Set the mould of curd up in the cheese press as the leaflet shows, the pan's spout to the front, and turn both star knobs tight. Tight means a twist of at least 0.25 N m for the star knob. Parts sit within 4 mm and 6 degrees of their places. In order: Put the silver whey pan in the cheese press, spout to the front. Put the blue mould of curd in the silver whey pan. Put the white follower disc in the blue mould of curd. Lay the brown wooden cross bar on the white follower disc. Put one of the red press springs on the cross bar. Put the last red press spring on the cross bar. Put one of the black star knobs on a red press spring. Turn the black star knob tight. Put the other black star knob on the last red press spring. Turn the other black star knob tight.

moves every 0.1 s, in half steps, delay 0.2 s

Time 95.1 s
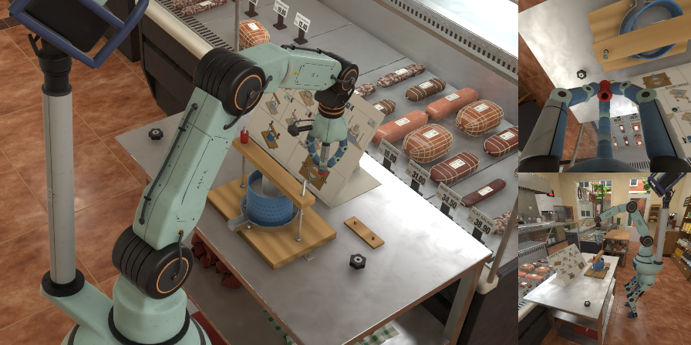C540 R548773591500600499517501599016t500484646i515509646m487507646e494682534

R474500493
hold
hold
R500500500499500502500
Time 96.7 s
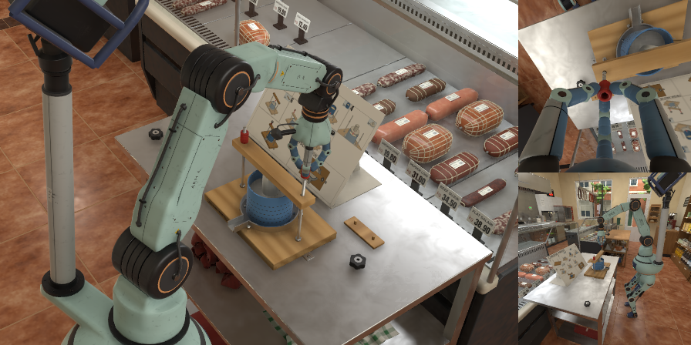C540 R540775588497600499515502599016t500484646i515508646m487507646e489678530

R500510500
R500510500
R500510500
Rm514491492
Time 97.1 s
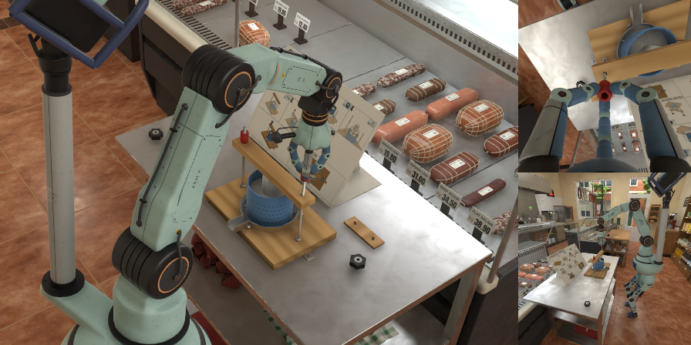C540 R540777588497600499515502599016t500484646i515508646m487507646e489678530

hold
hold
R500512500
R500528500502500501500
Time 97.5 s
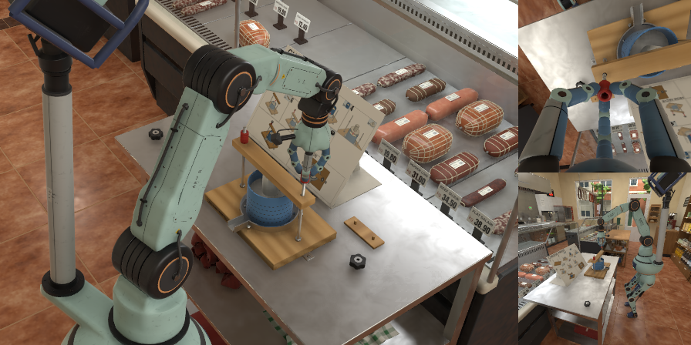C540 R540778588497600499515502599016t500483646i515508646m487507646e490679531

R500536500
R500538500
R498536499
R498530499
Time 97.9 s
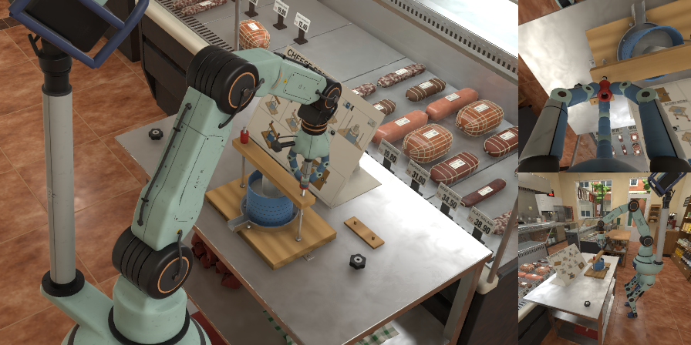C540 R540784588497600499515501599016t500483646i515508646m487507646e491680532

R500518500
hold
hold
Rt500510495i488492493m511494494
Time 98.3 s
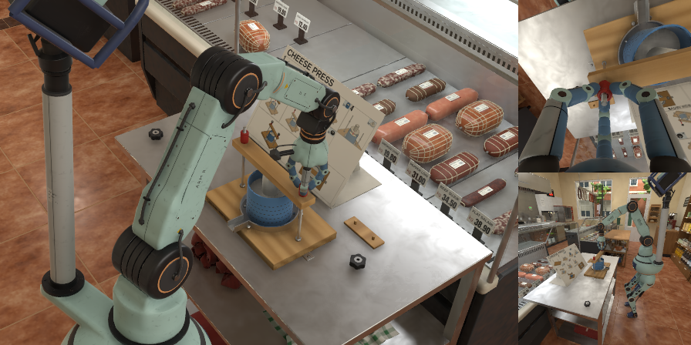C540 R540789588497600500515501599016t500483646i515508646m487507646e493681534

Rt500503498i496497498m504498498
Rt500499500i501500500m499500500
Rt500497500i503501500m497501500
Rt500495500i504502500m496502500
Rt500494500i505503500m493504500
Ri503503500
Rt500498500m497503500
hold
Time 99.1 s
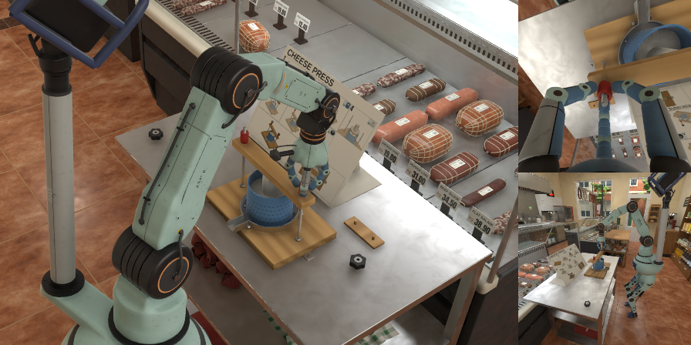C540 R540790588497600500515501599026t500478646i519510646m483509646e493681534

hold
R500476500t500498500i502501500m498501500
R500452500
R503438499500498500500
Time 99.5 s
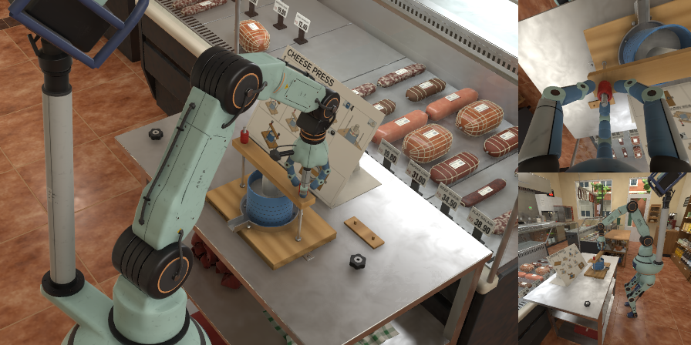C540 R540790588497600500515501599032t500476646i521512646m480512646e493681534

R509438496500494500500t500494500i505503500m494503500
R536464487500478500500t500491500i508504500m492505500
R566494477500460500500
R583518471503450499500
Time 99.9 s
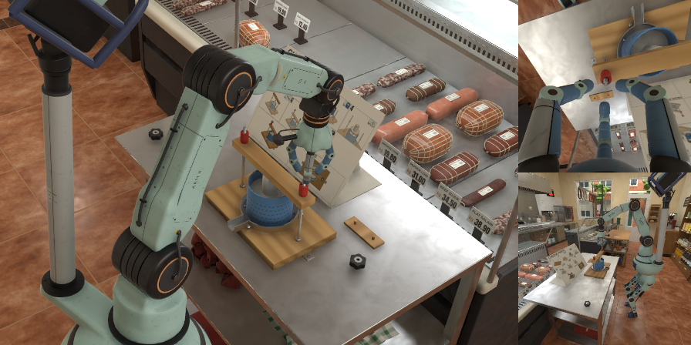C540 R542776588497600500511500599041t500471647i524514647m476514646e490678530

R587532468503442499500
R579548470501438498500
R570564472501436498500
R561576476502434497500
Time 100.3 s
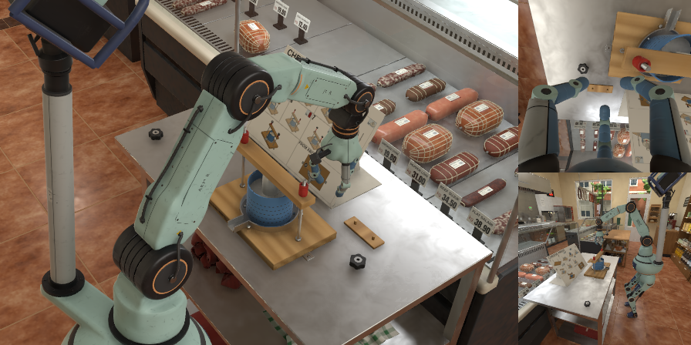C540 R559781581497600500472499596053t500465647i530517647m470518646e498682531

R552586480502434497500
R542592485502434497500
R533596487501434498500
R524598491501436498500
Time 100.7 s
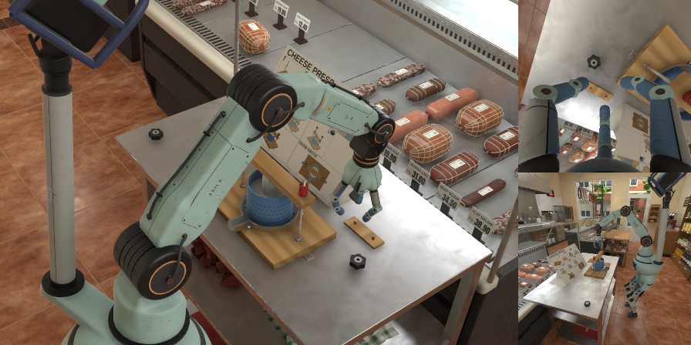C540 R572798576498600500429499571054t500465647i530517647m470518646e509690534

R516596493502440497500
R508578495502452497500
R504554498501466498500
R500530500501482498500
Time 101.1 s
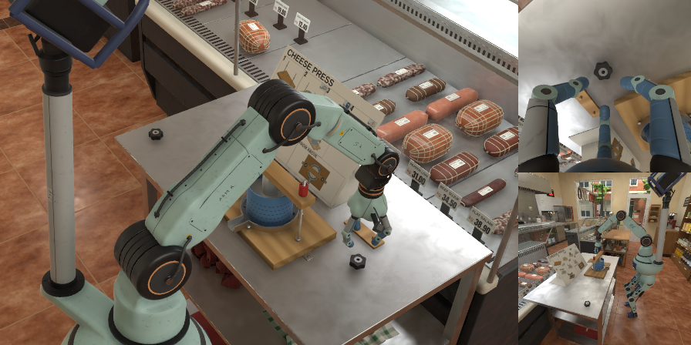C540 R577819574499600500405499532054t500465647i530517647m470518646e519701538

hold
hold
hold
R501516498
